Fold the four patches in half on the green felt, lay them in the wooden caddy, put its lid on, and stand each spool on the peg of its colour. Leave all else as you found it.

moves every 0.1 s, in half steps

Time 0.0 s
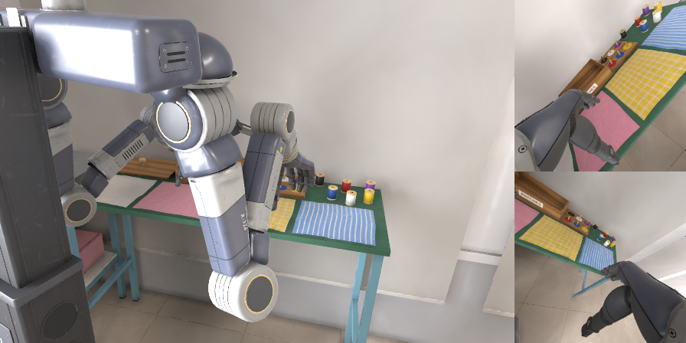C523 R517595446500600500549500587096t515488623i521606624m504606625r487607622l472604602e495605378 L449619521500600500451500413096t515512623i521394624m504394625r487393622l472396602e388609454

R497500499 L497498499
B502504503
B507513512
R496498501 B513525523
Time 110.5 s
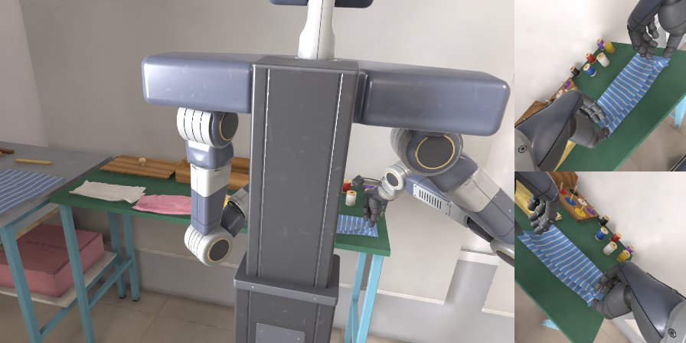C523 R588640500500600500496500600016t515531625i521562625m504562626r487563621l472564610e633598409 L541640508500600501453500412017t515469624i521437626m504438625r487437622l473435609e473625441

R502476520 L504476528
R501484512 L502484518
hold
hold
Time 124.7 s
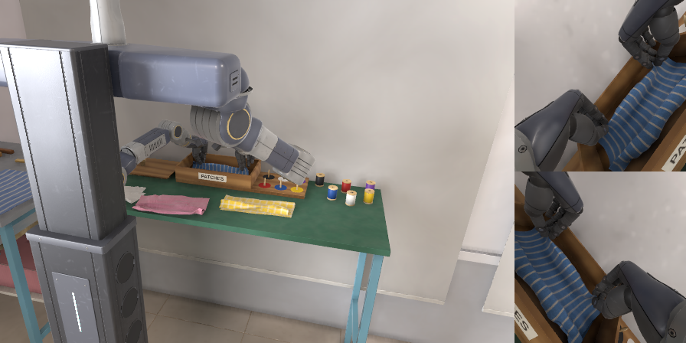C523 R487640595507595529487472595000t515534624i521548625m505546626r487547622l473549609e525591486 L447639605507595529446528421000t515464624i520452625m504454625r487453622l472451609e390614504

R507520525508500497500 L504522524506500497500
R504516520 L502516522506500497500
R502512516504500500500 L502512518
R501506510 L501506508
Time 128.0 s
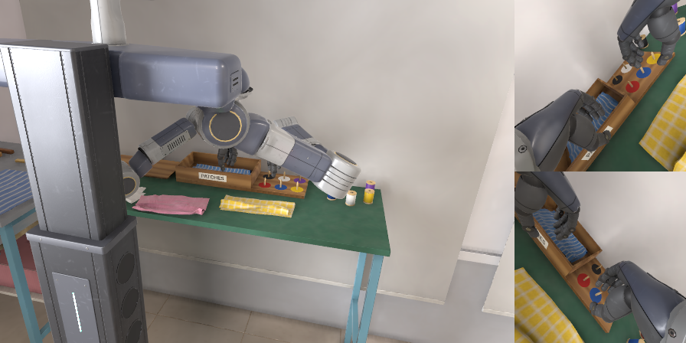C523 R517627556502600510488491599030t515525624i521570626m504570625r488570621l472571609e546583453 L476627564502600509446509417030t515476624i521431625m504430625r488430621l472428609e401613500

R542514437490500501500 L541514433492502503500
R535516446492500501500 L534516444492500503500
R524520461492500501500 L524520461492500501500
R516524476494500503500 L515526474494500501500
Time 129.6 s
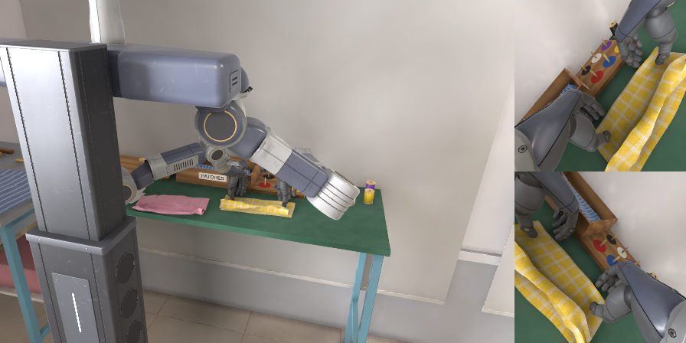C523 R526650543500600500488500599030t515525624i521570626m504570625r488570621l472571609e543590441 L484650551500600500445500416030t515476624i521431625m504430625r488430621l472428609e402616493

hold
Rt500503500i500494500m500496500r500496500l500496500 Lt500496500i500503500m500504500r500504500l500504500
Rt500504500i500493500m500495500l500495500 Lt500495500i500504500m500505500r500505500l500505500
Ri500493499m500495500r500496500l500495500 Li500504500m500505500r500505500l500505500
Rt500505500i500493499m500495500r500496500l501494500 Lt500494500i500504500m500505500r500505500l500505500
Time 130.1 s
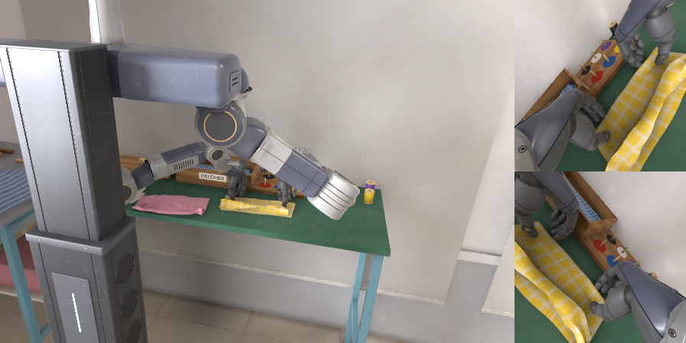C523 R526650543500600500488500599025t515525624i521564626m504566625r488567621l472567609e543590442 L484650551500600500445500416026t515475625i521434625m504434625r488434621l472432609e402616494

Rt500505500i500494500m500495500r500496500l501494500 Lt501494500i500504500m500505500r500505500l500505500
Rt500501500m500495500r500496500l500494500 Lt501493500i500504500m500505500r500505500l500505500
Ri500495500m500495500r500496500l500495500 Lt501499499i500504500m500505500r500505500l500505500
Ri500494500m500495500r500496500l500495500 Li500504500m500505500r500505500l500505500
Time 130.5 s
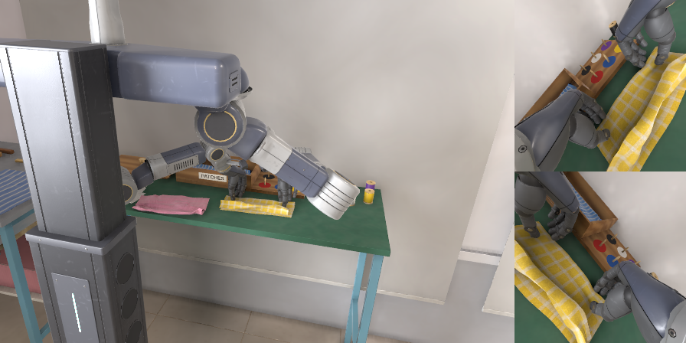C523 R526650543500600500488500599018t515526625i521558626m504560625r488562621l472560609e543590442 L484650551500600500445500416018t515472625i521439625m504440625r488440622l472438609e402615494

Ri500494500m500495500r500496500l500494500 Li500505500m500505500r500505500l500505500
Ri500494500m500495500r500496500l500494500 L498504498502500498500i500505500m500506500r500505500l501505500
Ri500494499m500494500r500496500l500494500 Li500505500m500506500r500505500l501505500
Rm500494500r500496500l500495500 Li500506500m500506500r500505500l500505500
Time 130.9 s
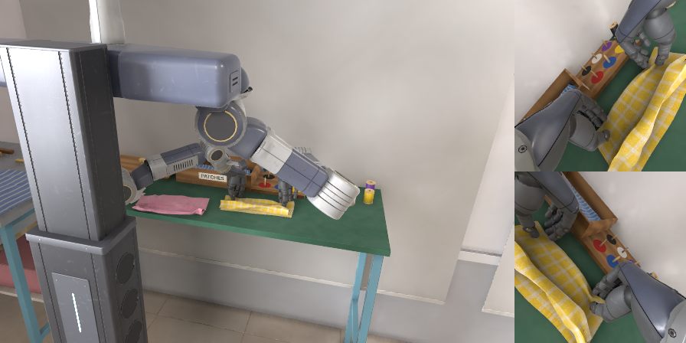C523 R526650543500600500488500599011t515525625i521550626m504552626r488556621l472552610e543590442 L484650551501600501445501416013t515473624i521444626m504448626r488447622l473445609e401616493

Ri500497499m500494500r500495500 Li500506499m500506499r500505500l500505500
Rt500509499i499497499m500499499r500492500 Li500507499r500505500l500504500
Rt501516497i499494498m501499498 Li500506498
Rt501523494i499490496m501497497 Lt500496500i500502500
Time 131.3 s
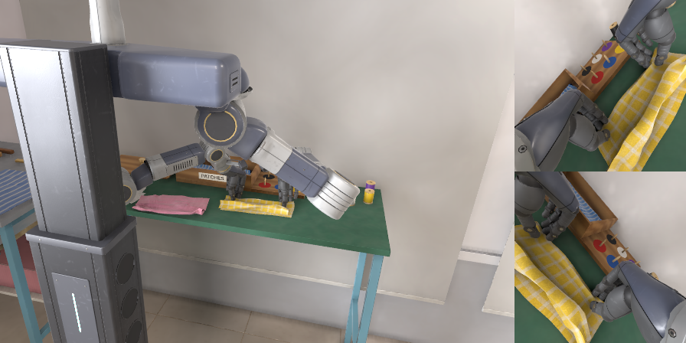C523 R526650543500600500488500599005t515528625i521548625m504548625r488548622l472549610e543590442 L485650551501600501445501416006t515473624i521450625m504453625r488453622l472451609e401616493

Lt501490498i499503498m500502499
R498492498t501517495m500496499 L496494496t502483496i499505497m500503498
R497478494 L495478494t502481495i499508497m501504498
R499460492m500496499e511482493 L495460492
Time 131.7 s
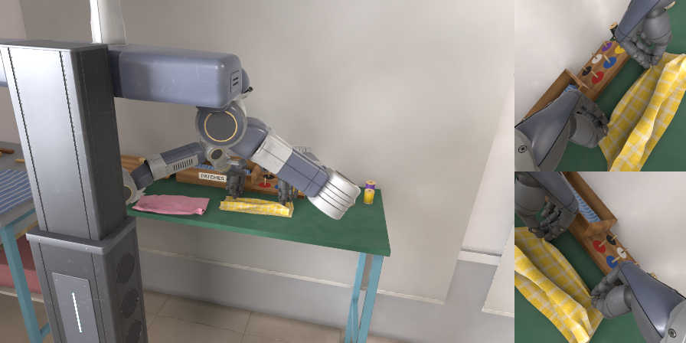C523 R525649543500600500488500599000t516534624i523546624m504547624r488547621l472549609e544590441 L484649551501600501445501416000t516464623i521452624m504455624r488453622l472451609e401616493

R497448488t501516495e515474492 L495448490500500500500i499508497
R495440486 L497440490t501491497i499508497
R495436488502500500500i497492496m500497498 L497436492t501490497
R497436490504500500500t501516494 L497436492502500500500
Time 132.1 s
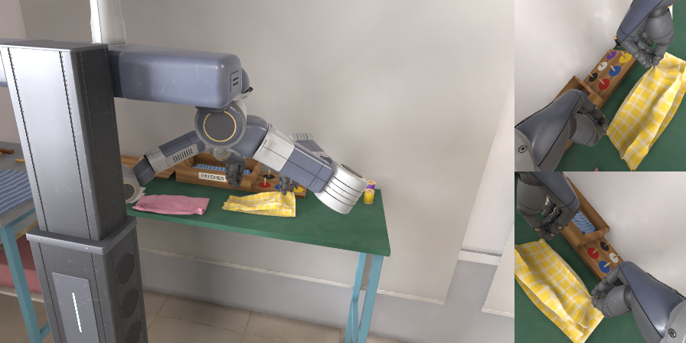C523 R525636541500600501488499599000t516535624i523547625m504546624r488547621l472549609e547584439 L484636549501600501445501416000t516460622i521452625m505455624r488453622l472451609e403614495

R495436490506500499500 L497436492506500499500i499507497m499499499r500496500l500496500
R495438490506500497500e511474491 L495438492506500499500t501489496
R497458494m501496499 L495458494504500500500l500497500
R498484496 Lt501497499i499501499m500498500
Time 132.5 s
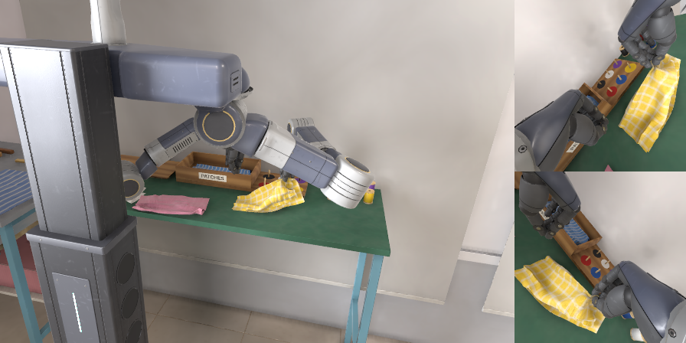C523 R525624539502600504488496599000t515536623i522548625m504546624r488547621l472549609e549580436 L483624548501600505445504416000t515460622i521453624m504454624r488450622l472447609e406613497

Lt500503500i500498500m500497501
R498500500
R498498498 L498498498
Lt501500500
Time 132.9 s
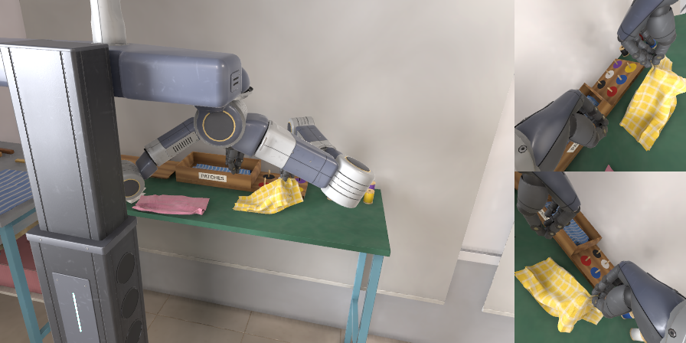C523 R525624539501600504488496599000t515536623i522548625m505546625r488547621l472549609e549580436 L484624548501600505445504416000t514464623i521454624m504451624r488450622l472447609e406612497

hold
Lt501499500
hold
R502502500 L502502500t501499500i501493502m500498500r500498500l500499500
R510510501 L510510501498500500500t501503501i500490502m500492501r499492500l499493501
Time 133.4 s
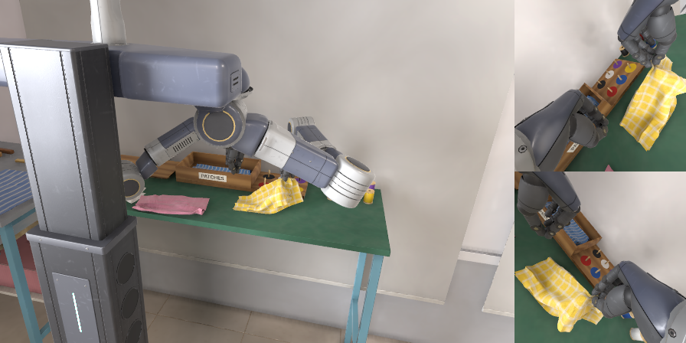C523 R525624539501600504488496599000t515536623i522548625m505546625r488547621l472549609e549580436 L484624548501600504445504416000t514464623i521453624m504451625r488449622l472447609e406612497

R517518504498500500500 L520518502t501508502i500483502m500485501r500487500l499489500
R521524504496500500500 L526524501496500500500t500510501i500481500m500489499r500484500l500487500
R523528506496500500500 L526526501496500502500i500486499m500488500
R525532505496500500500 L524528503496500500500l501492500
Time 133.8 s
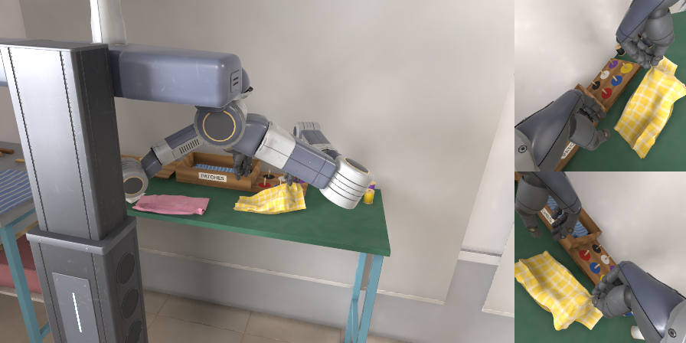C523 R530629541501600502488498599000t515536623i522548625m505546625r488547621l472549609e548581437 L489629549500600502445501416023t515473624i521434626m504436624r488433622l472433610e409611498

R523534504 L523530504496500500500
R519536504498500500500 L516532502496500500500
R515536505 L512532501496500500500
R510534503e497508508 L508532501
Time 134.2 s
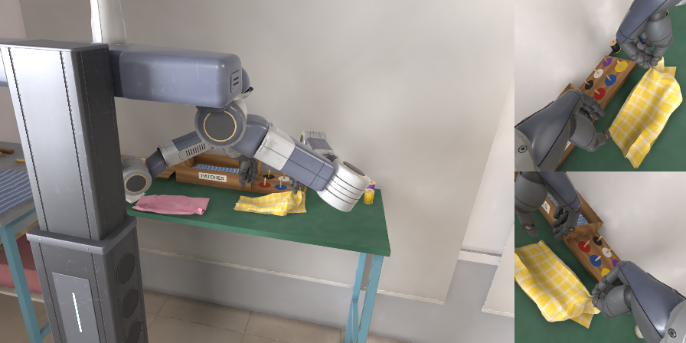C523 R535637542500600500488500599000t515536623i522548625m505546625r488547621l472549609e547584439 L494636550499600498445498416028t515475624i521432626m504431625r487431622l473429610e411609498

R508532503500500500500 L506528501
R508528503 L502526500
R504526500 L500522498
R500522500 L500518498500500500500
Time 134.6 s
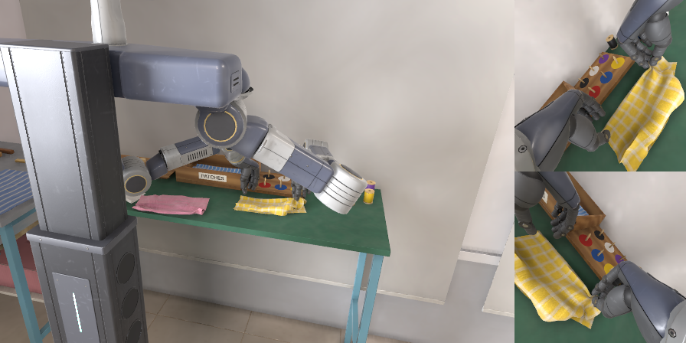C523 R537644543500600500488500599000t515536623i522548625m505546625r488547621l472549609e546586440 L495642550499600498445498416028t515475624i521432626m504431625r487431622l473429610e411610498

R500516500 L500514498
hold
hold
hold
hold
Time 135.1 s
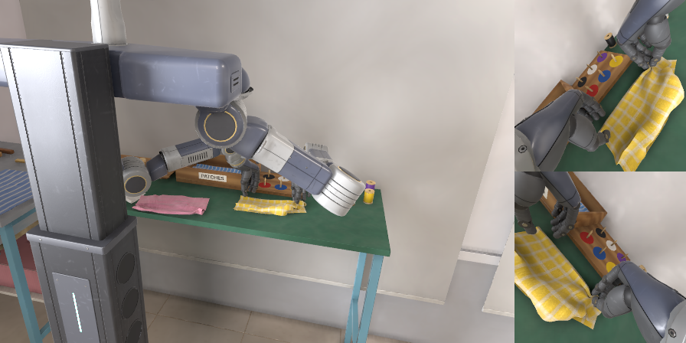C523 R537646543500600500488500599000t515536623i522548625m505546625r488547621l472549609e545587440 L495644550499600498445497416028t515475624i521432626m504431625r487431622l473429610e411610497

hold
R496496500
L496496500
hold
R498498498 L498498498
hold
L498500498
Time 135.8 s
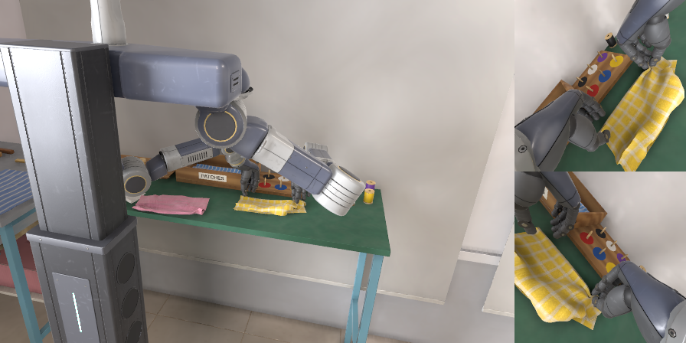C523 R537646543500600500488500599000t515536623i522548625m505546625r488547621l472549609e545587440 L495644550499600498445497416028t515475624i521432626m504431625r487431622l473429610e411610498

L498506500
L498512500
L500518500
R498498498 L500520500
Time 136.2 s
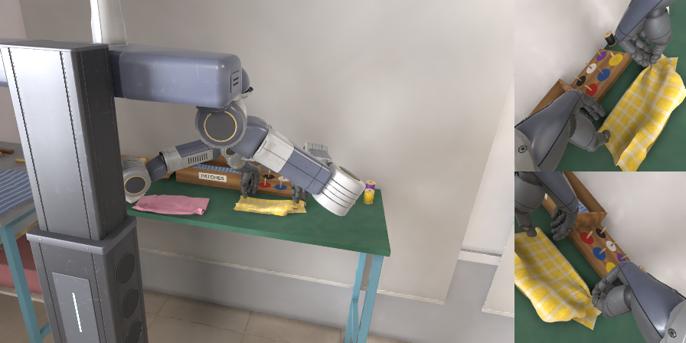C523 R537646543500600500488500599000t515536623i522548625m505546625r488547621l472549609e545587440 L495647550499600498445497416028t515475624i521432626m504431625r487431622l473429610e411610497

L500518498
L498516498
L498510498
hold
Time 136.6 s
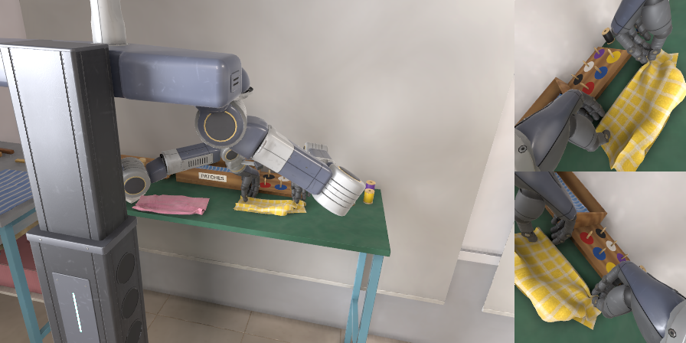C523 R537646543500600500488500599000t515536623i522548625m505546625r488547621l472549609e545587440 L496650550499600498445498416028t515475624i521432625m504431625r487431622l473429610e411610497

Li500499500
hold
Lt500497500i500503500m500503500r500504500l500503500
Lt500496500i500505500m500505500r500505500l500505500
Lt500496500m500505500r500505500l500505500
Lt500496500i500506500m500505500r500505500l500506500
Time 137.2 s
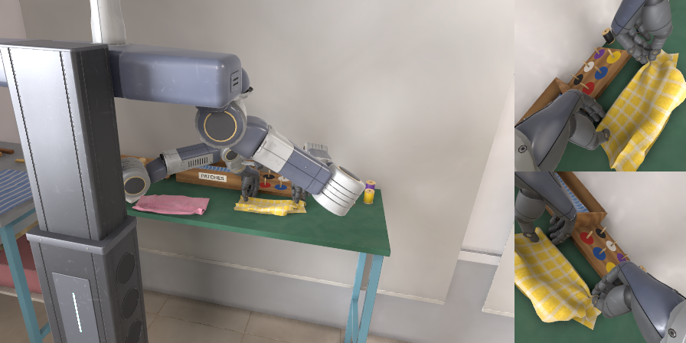C523 R537646543500600500488500599000t515536623i522548625m505546625r488547621l472549609e545587440 L496650551499600498445498416021t515472624i521435626m504436625r487436622l472433610e411610497

Lt500496500i500506500m500505500r500505500l500506500
Lt500496500i500506500m500505500r500505500l500506500
L496504498t500496500i500507499m500505500r500505500l500506500
Lt500496500i500507499m500505500r500505500l500506500
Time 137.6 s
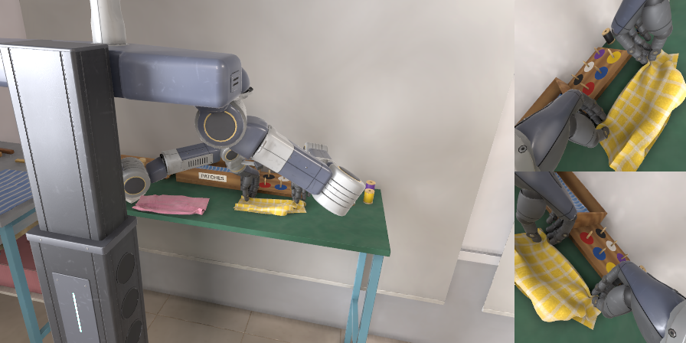C523 R537646543500600500488500599000t515536623i522548625m505546625r488547621l472549609e545587440 L496650551499600498445498416013t515468624i521440626m504441625r487441622l472440610e411610497

Lt500495500i500506500m500505500r500506500l500506500
Lt500495500i500505500m500505500r500506500l500506500
Lt500494500i500506500m500505500r500506500l500506499
Lt500493500i500507499m500505500r500506500
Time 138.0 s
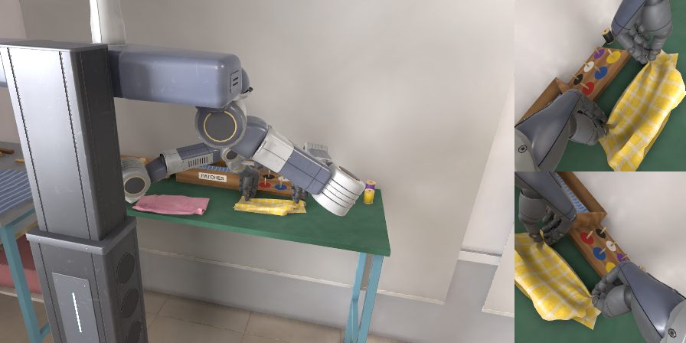C523 R537646543500600500488500599000t515536623i522548625m505546625r488547621l472549609e545587440 L496650550499600498445498416003t515465625i521448626m504448626r487449622l472448609e411610497

Lt500497499m500506499l501503500
Lt501489497i499505498m500503499
Lt502481494i499508497m501504498
Lt503475491i499510496m501505497
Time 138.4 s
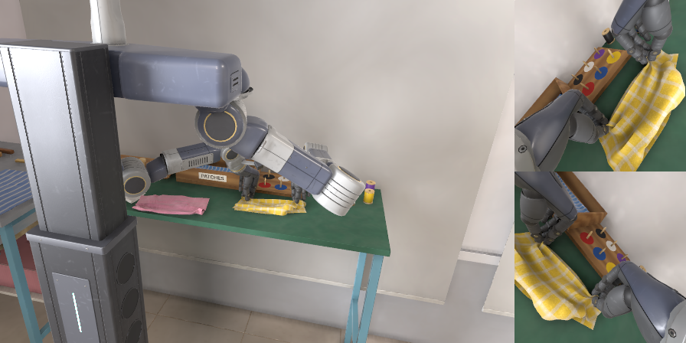C523 R537646543500600500488500599000t515536623i522548625m505546625r488547621l472549609e545587440 L496650551499600498445498416000t515465625i521452625m504452625r487453622l473451610e411610497

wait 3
Lt503479492
hold
hold
Li498511495
hold
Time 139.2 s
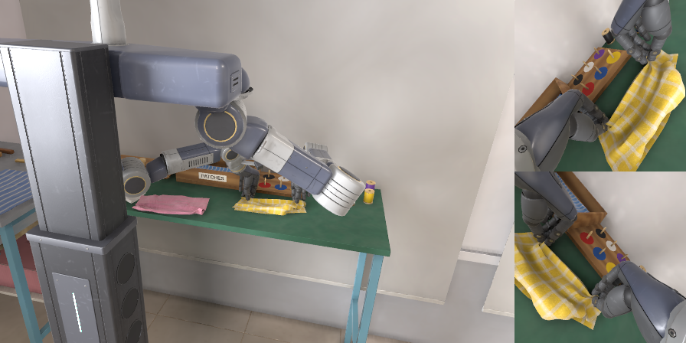C523 R537646543500600500488500599000t515536623i522548625m505546625r488547621l472549609e545587440 L496650550499600498445498416000t514460625i523451625m505453625r487453622l473451609e411610497

hold
hold
hold
L496502498
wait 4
R498496498 L496496498
R498494496 L496490498502500500500
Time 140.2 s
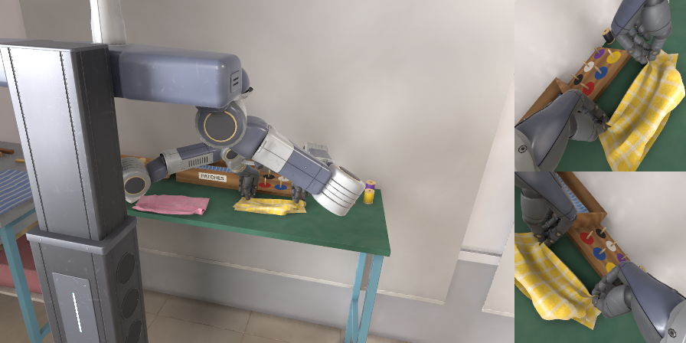C523 R537646543500600500488500599000t515536623i522548625m505546625r488547621l472549609e545587440 L496649550499600498445498416000t515459624i524451625m505452625r487453622l473451609e411610497

R499488494 L496482498
R497482492 L496476496502500498500
R497478490 L495468494504500498500
R495474488502500500500 L493464493
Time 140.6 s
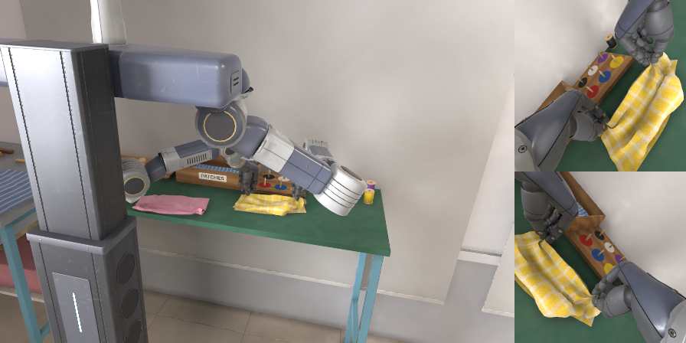C523 R537642541500600500488500599000t515536623i522548625m505546625r488547621l472549609e546586439 L495644550500600500445500416000t515458624i524451625m505454624r487453622l473451609e410611497

R491468487504500500500 L491460491504500500500
R486466485504500500500e504486483 L487458491504500498500
R485466488504500500500 L485462491504500498500
R487470489 L485468493
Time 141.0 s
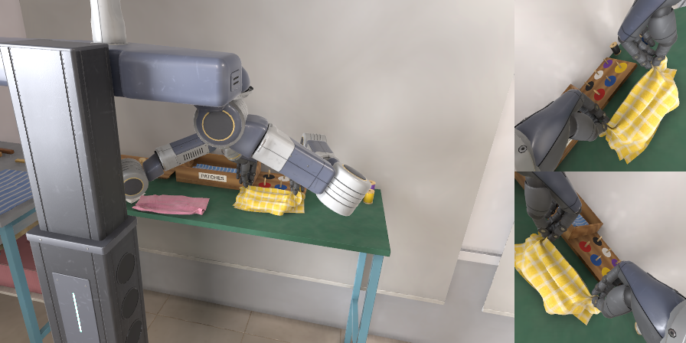C523 R534635539500600503488497599000t515536623i522548625m505546625r488547621l472549609e546583435 L493635548501600503445503416000t515458624i524451625m505454624r487453622l473451609e409611496

R491482493 L489482495
L496494498
hold
hold
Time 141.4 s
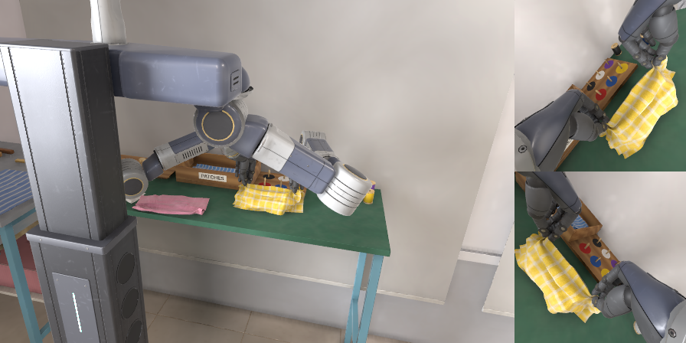C523 R534634539500600503488497599000t515536623i522548625m505546625r488547621l472549609e547583434 L493634548501600503445503416000t515458624i524451625m505454624r487453622l473451609e409611496

R493486495502500498500 L493486495502500500500
R489472489 L487472489
R484464486 L482464486502500500500
R480460486502500500500 L478462486502500500500
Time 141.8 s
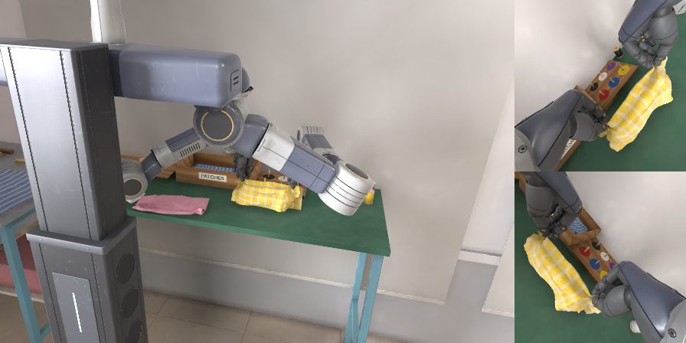C523 R531628536501600504488496599000t515536623i522548625m505546625r488547621l472549609e547582432 L490628546501600504445504416000t515458624i524451625m505454624r487453622l473451609e409611496

R477460488 L475462489502500500500
R471462489502500500500 L471462489502500500500
R467464489504498500500e506488497 L465462492502500500500
R461466492 L461466492504500500500
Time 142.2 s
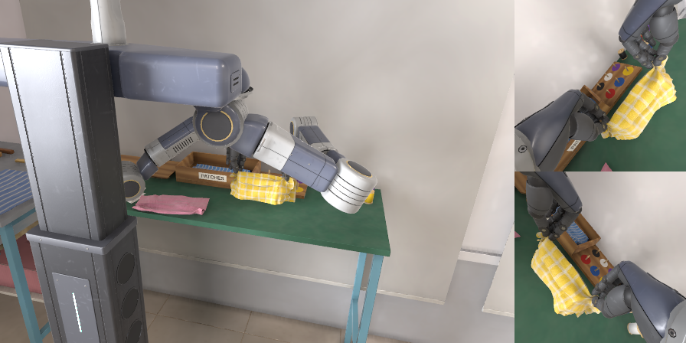C523 R525620535501600507488494599000t515536623i522548625m505546625r488547621l472549609e548580430 L484620544502600506446506416000t515458624i524451625m505454624r487453622l473451609e407613496

R451468495502500498500 L451470495
R442472500502500498500 L439472498502500500500
R428474503502500500500 L428474503502500500500
R418476504502500500500 L418478504502500500500
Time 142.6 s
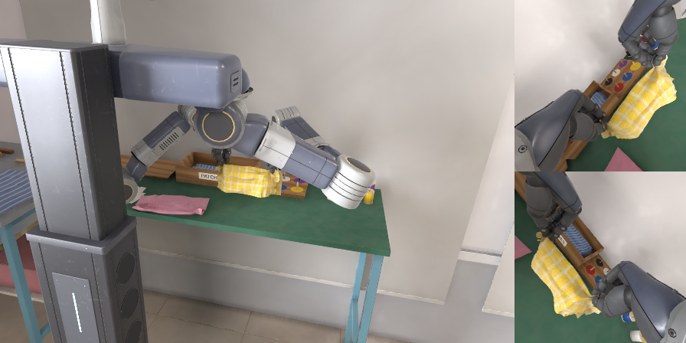C523 R511614535502600508488492599000t515536623i522548625m505546625r488547621l472549609e549579435 L470614544502600508446508416000t515458624i524451625m505454624r487453622l473451609e402616494

R414480507504500500500e500504554 L414482507502500500500
R415484511e498504562 L415484511502500500500
R419488514502500500500e493508571 L419488514502500500500
R425492518502500500500e490510573 L425492518504500500500
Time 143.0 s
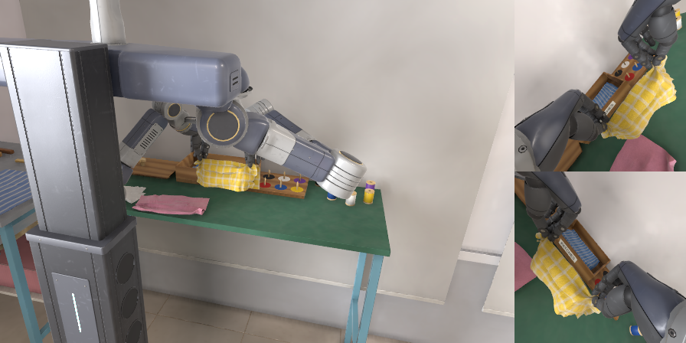C523 R493611538502599510488490599000t515536623i522548625m505546625r488547621l472549609e548581449 L453611547503599510446510417000t515458624i524451625m505454624r487453622l473451609e393619491

R430496525504500498500e486508576 L430496527
R435496533 L435496535502500500500
R444498538502500500500 L444496540502500500500
R454498541504500500500 L454498541504500500500
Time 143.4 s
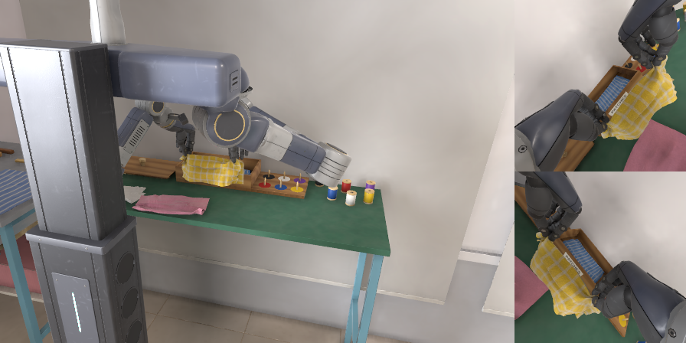C523 R480611546503599512488489599000t515536623i522548625m505546625r488547621l472549609e544582466 L440611556503599512446512417000t515458624i524451625m505454624r487453622l473451609e389620489

R470498537 L470498537
R485498534504498500500 L483500534504500500500
R495500533504498500500 L493500533
R499502532504500500500e494494519 L499502532504500500500
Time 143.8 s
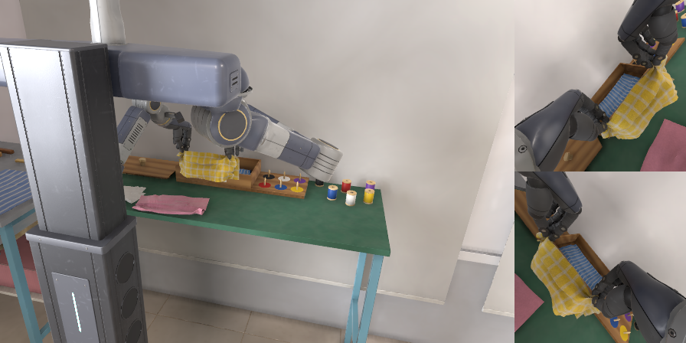C523 R477611553503599514488487598000t515536623i522548625m505546625r488547621l472549609e540582473 L437611563503599514446514417000t515458624i524451625m505454624r487453622l473451609e388620492

R501504532 L502502534
R503504532504500500500 L501504532
R505502530 L503504530504500500500
R505502526 L503502526
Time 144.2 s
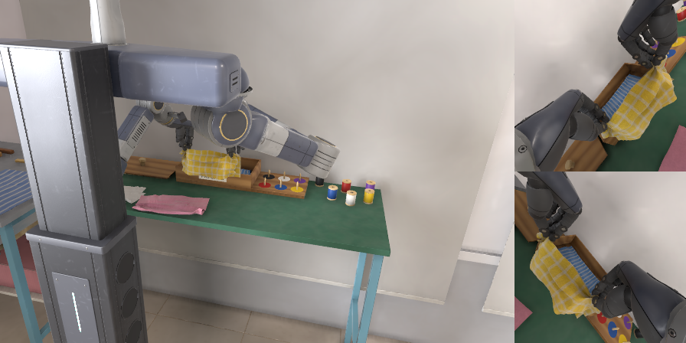C523 R479612562504599516488485598000t515536623i522548625m505546625r488547621l472549609e539581477 L438612571504599516445516418000t515458624i524451625m505454624r487453622l473451609e389618495

R503500514502500498500 L501500514
R500500502
R500500498502500500500
hold
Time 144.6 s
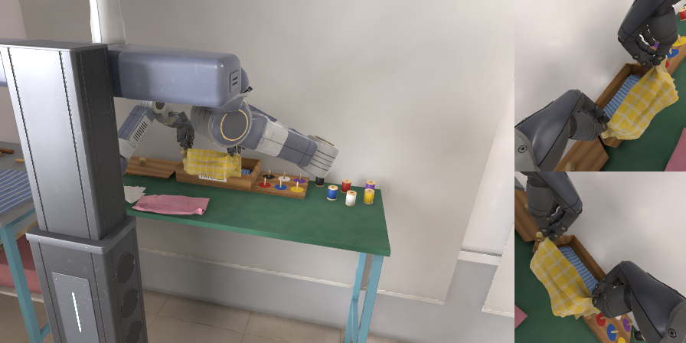C523 R479612563504598517488484598000t515536623i522548625m505546625r488547621l472549609e538582477 L438612572504599517446516418000t515458624i524451625m505454624r487453622l473451609e389618496

hold
R498498498 L498500498
hold
hold
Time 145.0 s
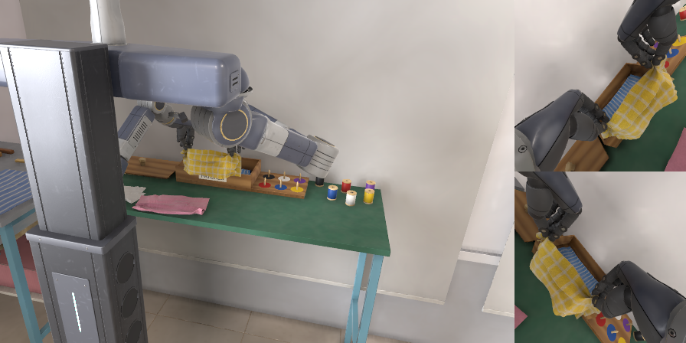C523 R479612563504598517488484598000t515536623i522548625m505546625r488547621l472549609e538582477 L438612572504599517446516418000t515458624i524451625m505454624r487453622l473451609e389618496

hold
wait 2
R503504508 L501502508
R504508520 L502508520502500498500
R505510526502500500500 L505512528
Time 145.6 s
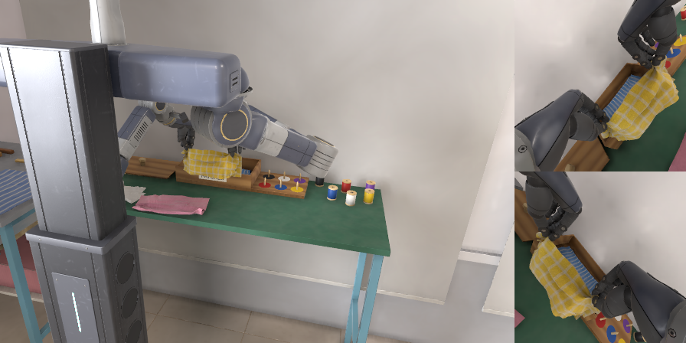C523 R479613565504598517488484598000t515536623i522548625m505546625r488547621l472549609e538582478 L438613574504598517446517418000t515458624i524451625m505454624r487453622l473451609e389618496

R507512529e495496511 L505512532502500500500
R507516533e493494515 L507514533
R508518537504500498500 L508518537504500500500
R510520541 L508520541
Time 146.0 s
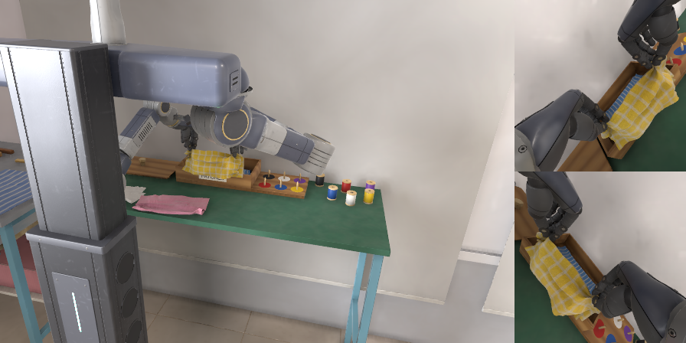C523 R481617573505598518488482598000t515536623i522548625m505546625r488547621l472549609e536581481 L440617583504598519446518418000t515458624i524451625m505454624r487453622l473451609e390616499

R511522543504500500500 L509522543504500498500
R511524545504500500500 L509526545504500498500
R511528547506500499500 L509528545506500499500
R511530547506500499500e482504520 L509530545506500499500
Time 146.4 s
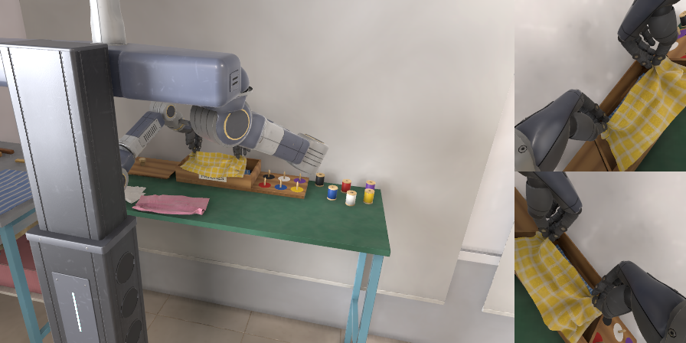C523 R484623583505598521488480597000t515536623i522548625m505546625r488547621l472549609e533583484 L443623593505598521446520418000t515458624i524451625m505454624r487453622l473451609e391615502

R511532545506500497500e482502520 L509532545508500497500
R508534541508500497500e480506518 L509534543508500497500
R508534537508500499500 L506534540508500499500
R507532531508500499500 L505532534508500499500
